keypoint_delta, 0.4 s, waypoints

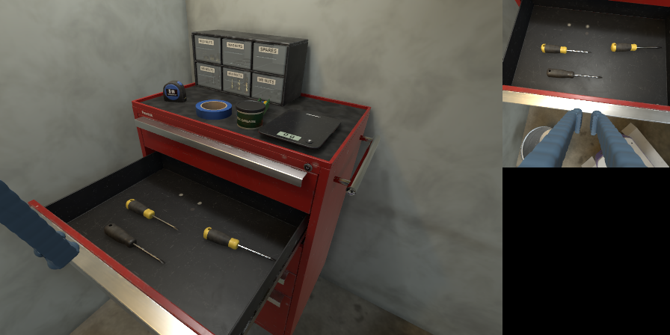R -324 362 298, 10 97 20, 85 2 -52, 18. Camera 571, 2 54 84, 100 -4 0

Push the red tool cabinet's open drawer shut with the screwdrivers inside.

R481577479502502495501501494
